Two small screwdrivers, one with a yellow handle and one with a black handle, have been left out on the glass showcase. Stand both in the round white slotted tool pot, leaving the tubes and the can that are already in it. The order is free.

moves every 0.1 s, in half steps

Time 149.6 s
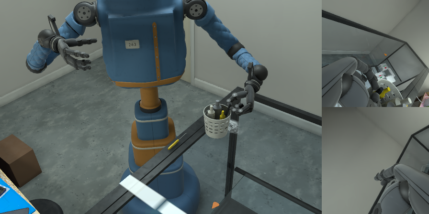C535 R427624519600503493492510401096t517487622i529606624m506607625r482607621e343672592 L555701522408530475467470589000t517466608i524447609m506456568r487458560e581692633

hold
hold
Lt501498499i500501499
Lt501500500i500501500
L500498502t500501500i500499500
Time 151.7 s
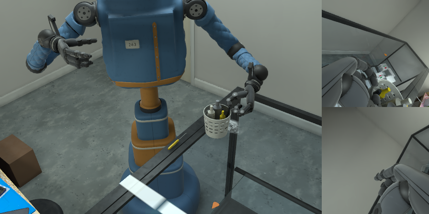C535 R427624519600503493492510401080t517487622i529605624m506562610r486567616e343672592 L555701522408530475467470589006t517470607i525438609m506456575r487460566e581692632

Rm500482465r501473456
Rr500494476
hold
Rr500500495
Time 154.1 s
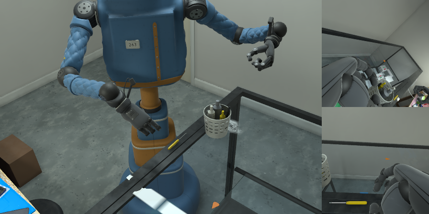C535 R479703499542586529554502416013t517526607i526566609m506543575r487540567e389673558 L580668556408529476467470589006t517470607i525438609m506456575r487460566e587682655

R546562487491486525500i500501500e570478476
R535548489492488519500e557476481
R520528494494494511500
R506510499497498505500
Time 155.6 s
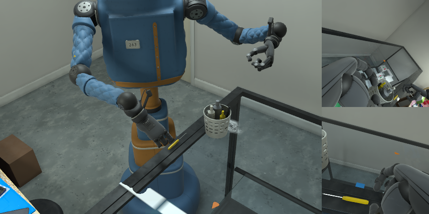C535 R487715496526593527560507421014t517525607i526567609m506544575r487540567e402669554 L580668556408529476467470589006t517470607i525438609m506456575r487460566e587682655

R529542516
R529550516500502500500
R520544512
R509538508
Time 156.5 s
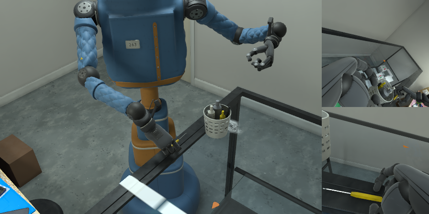C535 R494729499526593527560507420014t517525607i526567609m506544575r487540567e409674557 L580668556408529476467470589006t517470607i525438609m506456575r487460566e587682655

Rt500505500i500495500
hold
Ri500495500
Ri500495500
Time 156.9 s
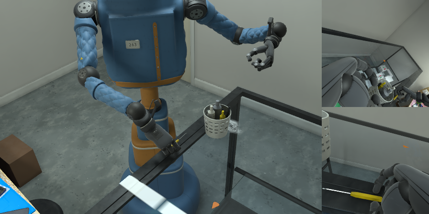C535 R493729499526593527560507420006t518530607i525562609m506544575r487540567e409674557 L580668556408529476467470589006t517470607i525438609m506456575r487460566e587682655

Rt500501500i500495500
Rt500502500i500495500
Rt500502500i500495500
Rt499503500i499495500
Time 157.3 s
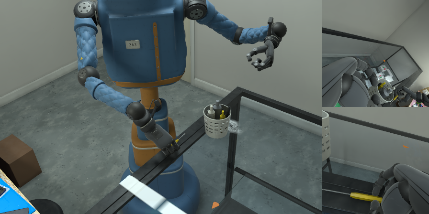C535 R493729499526593527560507420001t518532607i525555609m506544575r487540567e409674557 L580668556408529476467470589006t517470607i525438609m506456575r487460566e587682655

Rt499504501i499495500
Rt500499501i500499500
Rt500501499i500498498m500500499r500500499
Rt501503498i500497497m500500497r500500497
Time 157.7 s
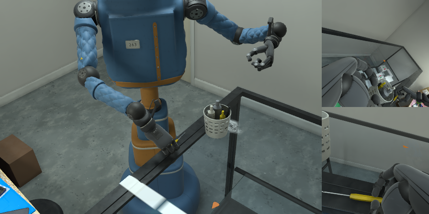C535 R494729498526593527560507420000t517532607i525553609m506544575r487540566e409674557 L580668556408529476467470589006t517470607i525438609m506456575r487460566e587682655

hold
Rt501504499i500496499m500500497r500500497
R497498504m500500497r500500497
Rt500503499i500497499m500500497r500500497
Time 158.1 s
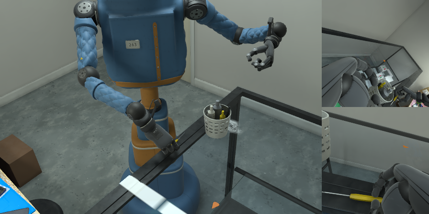C535 R493729499526593527560507420000t518533607i524553609m506544570r487540562e409674557 L580668556408529476467470589006t517470607i525438609m506456575r487460566e587682655

Rt500503499i500498499m500500497
R497490504t501504499i500497498m500500497r500501498
R497474504i500496498m500500497r500501498
R500458502503502495500t501503499i500498499m500501498
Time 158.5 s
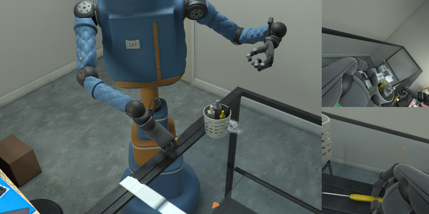C535 R494726499526593527560507420000t517533607i524553609m506544567r487541559e408673557 L580668556408529476467470589006t517470607i525438609m506456575r487460566e587682655

R503454505510506490500
R506460509517510485500m500500501
R512468513522514482500r500500501
R511476515527514479500
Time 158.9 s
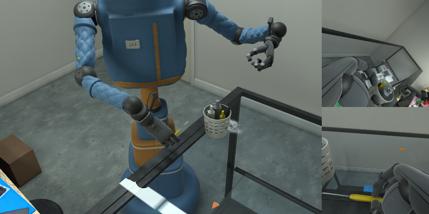C535 R496718501539584537554511416000t517533607i524553609m506544567r487541559e407673556 L580668556408529476467470589006t517470607i525438609m506456575r487460566e587682655

R513476515527514477500
R513478515527516477500
R513478515527516477500
R513478517527516479500
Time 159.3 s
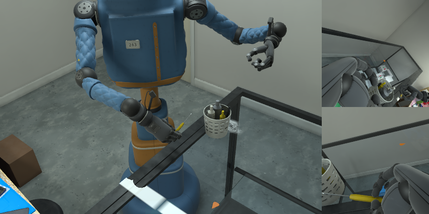C535 R500713504558567547546521414000t517533607i524553609m506544567r487541560e406676558 L580668556408529476467470589006t517470607i525438609m506456575r487460566e587682655

R513478517527516479500
R511478515525516477500
R511480517525516477500e505526517
R513478517527514479500e506524520
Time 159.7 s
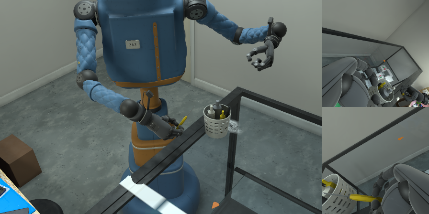C535 R504708507573546550540531414000t517533607i524553609m506544567r487541560e406680561 L580668556408529476467470589006t517470607i525438609m506456575r487460566e587682655

R513478517529514479500
R511478515531514480500
R509478514530512482500
R509478514530510484500
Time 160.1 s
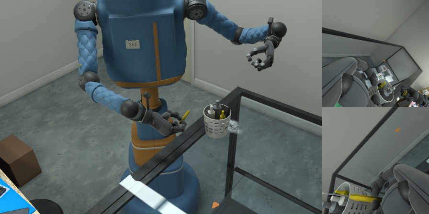C535 R507703510583523551537545419000t517533607i524553609m506544567r487541560e407684565 L580668556408529476467470589006t517470607i525438609m506456575r487460566e587682655

R507480514532510484500
R507480514534510485500
R507478514533508487500
R507478514533508487500
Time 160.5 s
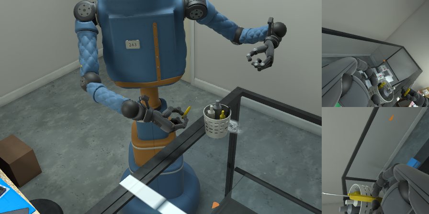C535 R510698512588501548537560429000t517533607i524553609m506544567r487541560e407687567 L580668556408529476467470589006t517470607i525438609m506456575r487460566e587682655

R505478513534508485500
R505478513534508485500
R507478514535508487500
R507478514533508487500
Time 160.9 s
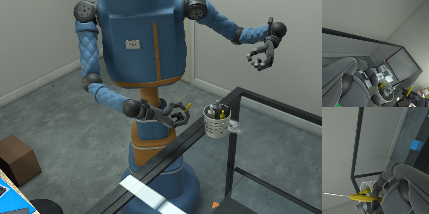C535 R512693514590480539540573445000t517533607i524553609m506544567r487541560e408689570 L580668556408529476467470589006t517470607i525438609m506456575r487460566e587682655

R507480516533506487500
R507480516533506487500
R505478513533508487500
R505480515535508487500
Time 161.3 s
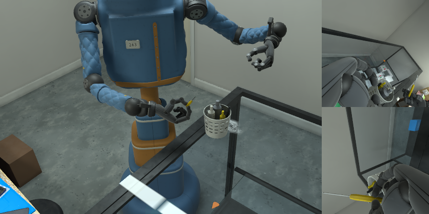C535 R514689517589462527546580462000t517533607i524553609m506544567r487541560e409692573 L580668556408529476467470589006t517470607i525438609m506456575r487460566e587682655

R507480516535506489500
R507482516535504489500e511510517
R505482513537504489500e511510515
R505482513537502491500e506508511
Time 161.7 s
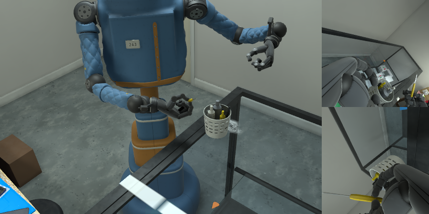C535 R516685519586450511551584484000t517533607i524553609m506544567r487541560e410695577 L580668556408529476467470589006t517470607i525438609m506456575r487460566e587682655

R503484513536502493500e504506509
R503484513536502493500
R503484513536502493500
R503484515537500491500
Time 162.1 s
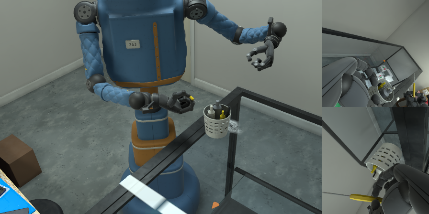C535 R517682521583444495556583507000t517533607i524553609m506544567r487541560e410696579 L580668556408529476467470589006t517470607i525438609m506456575r487460566e587682655

R503484513537500491500
R503482513536502493500
R505482513536502493500
R505484513536502493500e491498496
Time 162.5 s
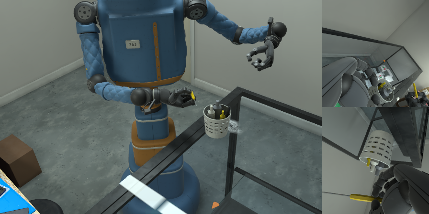C535 R519679523579444478561574528000t517533607i524553609m506544567r487541560e410698581 L580668556408529476467470589006t517470607i525438609m506456575r487460566e587682655

R505484513536502493500e488496491
R501482513536500493500
R503484515536500493500
R505484515536500493500
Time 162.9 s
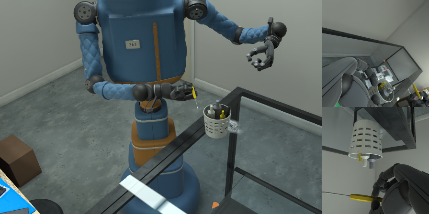C535 R520676524577448462564561547000t517533607i524553609m506544567r487541560e408697580 L580668556408529476467470589006t517470607i525438609m506456575r487460566e587682655

R503484515538500496500
R503484515538500496500
R503486515538500496500
R503488515537500498500
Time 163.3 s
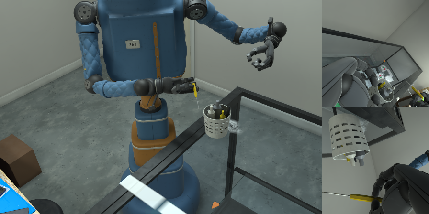C535 R521674527575459448566542562000t517533607i524553609m506544567r487541560e408697580 L580668556408529476467470589006t517470607i525438609m506456575r487460566e587682655

R503486515537498498500
R503486515537498498500
R503486515537498498500
R503486515537498498500e506500499
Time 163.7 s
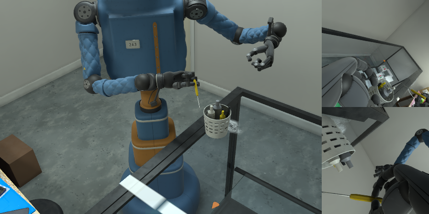C535 R522672529575474439566522572000t517533607i524553609m506544567r487541560e407696579 L580668556408529476467470589006t517470607i525438609m506456575r487460566e587682655

R503488515537498498500
R503488515537498498500
R503486515537500498500
R503486515537500498500
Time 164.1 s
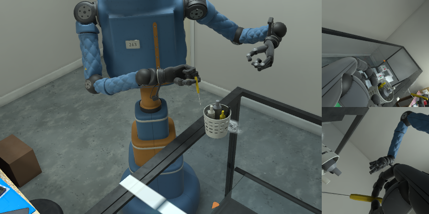C535 R524670532575491434566500575000t517533607i524553609m506544567r487541560e409697579 L580668556408529476467470589006t517470607i525438609m506456575r487460566e587682655

R503486515537498498500
R503486513537498498500
R503486513537498498500e506494493
R501488513533498499500e501492488
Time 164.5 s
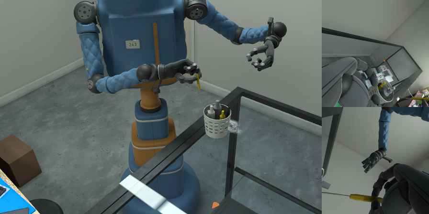C535 R525668534576508435565478573000t517533607i524553609m506544567r487541560e411697579 L580668556408529476467470589006t517470607i525438609m506456575r487460566e587682655

R500492508525500499500e505496495
R501494506515500499500
hold
hold
R495498503500500500500
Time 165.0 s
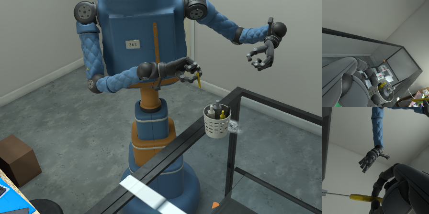C535 R526668535576514436565471571000t517533607i524553609m506544567r487541560e412696579 L580668556408529476467470589006t517470607i525438609m506456575r487460566e587682655

hold
hold
hold
R523502488499502496500e517490489
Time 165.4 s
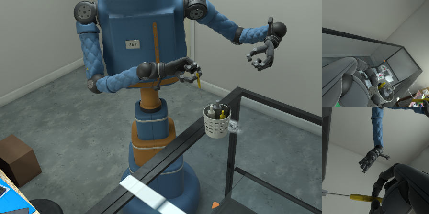C535 R526668535576514436565470570000t517533607i524553609m506544567r487541560e411696579 L580668556408529476467470589006t517470607i525438609m506456575r487460566e587682655

R546510477498502491500e524476472
R543526478498502491500e515472468
R528542485t501504498e504484480
R509552494498502498500i500497499m500500499r500500499e504500501
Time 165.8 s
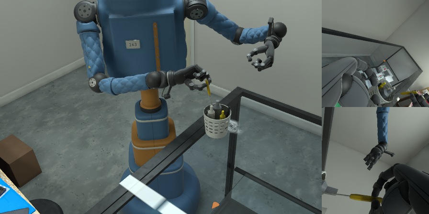C535 R535676530575509435564468570000t517533607i524553609m506544567r487541560e414692574 L580668556408529476467470589006t517470607i525438609m506456575r487460566e587682655

R500554500i500498499e505512517
R497558504t501503499e505516524
R497560504m500500501r500500501e507518524
R498556502e512516523
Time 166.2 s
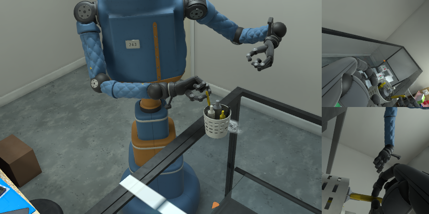C535 R534689530575509435564468570000t518533607i524553609m506544567r487541560e415695578 L580668556408529476467470589006t517470607i525438609m506456575r487460566e587682655

R500550500e512512519
R500538500e512506513
R500528500e509500506
R500514500e506498499
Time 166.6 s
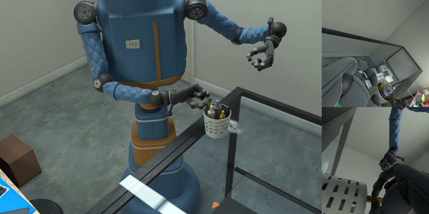C535 R535697529575509435564468570000t518533607i524553609m506544568r487541560e417697582 L580668556408529476467470589006t517470607i525438609m506456575r487460566e587682655

Re504498499
hold
hold
Rt501502499
Rt500501500i500499500
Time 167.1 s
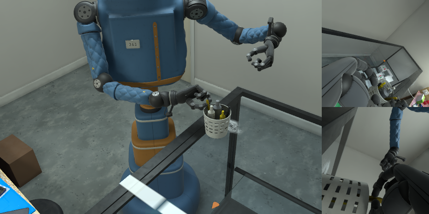C535 R535698529575509435564468570000t518533607i524553609m506544568r487541560e418697582 L580668556408529476467470589006t517470607i525438609m506456575r487460566e587682655

Rt500499500i500501500
Ri500502500
Rt500498500i500502500
Rt500496500i501506500m500500502r500500501
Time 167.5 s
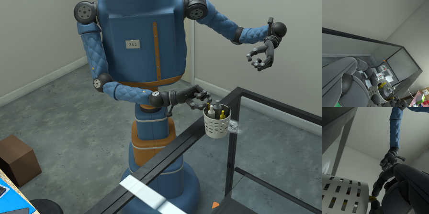C535 R535698529575509435564468570001t517532607i525555609m506544568r487541560e418697581 L580668556408529476467470589006t517470607i525438609m506456575r487460566e587682655

Rt500496500i501508500m500500504r500499504
Rt500498500m500500505r500499505
Rt500501500m500500505r500499504
Rt500501500r500500503
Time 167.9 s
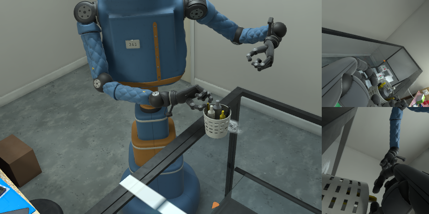C535 R535698529575509435564468570007t517529607i525562609m506544573r487540565e418697581 L580668556408529476467470589006t517470607i525438609m506456575r487460566e587682655

hold
hold
R492474507t500495500i501505499
R487454512t500490501i501511500e465480460
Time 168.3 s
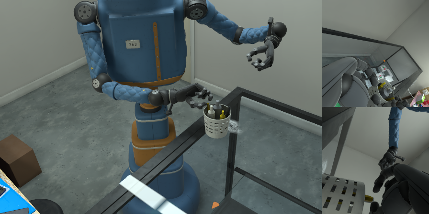C535 R534694530575509435564468570011t517527607i526565609m506544574r487541567e416696580 L580668556408529476467470589006t517470607i525438609m506456575r487460566e587682655

R480442518t500488501i501514500
R471440522t500489501
R460436533t500494500
R453436541
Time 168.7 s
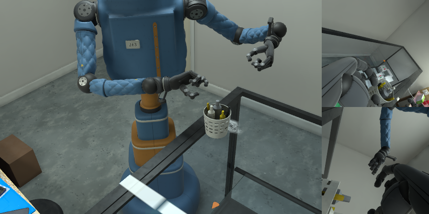C535 R528682535575509435564468569029t517515608i527577609m506544574r487541567e404688568 L580668556408529476467470589006t517470607i525438609m506456575r487460566e587682655

R450440543
R453446539
R462456533500498500500
R472468525
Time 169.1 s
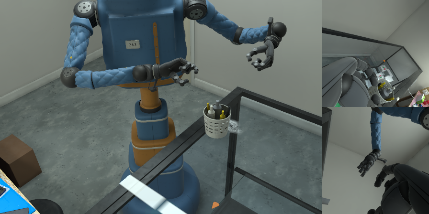C535 R519671543575509435564468570029t517515608i527578609m506544574r487541567e391673558 L580668556408529476467470589006t517470607i525438609m506456575r487460566e587682655

R485482513
hold
hold
hold
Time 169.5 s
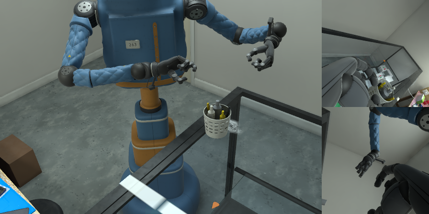C535 R518670544575509435564468570029t517515608i527578609m506544574r487541567e389671556 L580668556408529476467470589006t517470607i525438609m506456575r487460566e587682655

hold
hold
hold
hold
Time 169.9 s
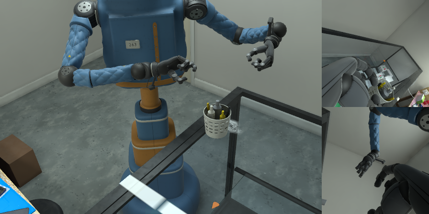C535 R518670544576509435564468570029t517515608i527578609m506544574r487541567e389671557 L580668556408529476467470589006t517470607i525438609m506456575r487460566e587682655

done
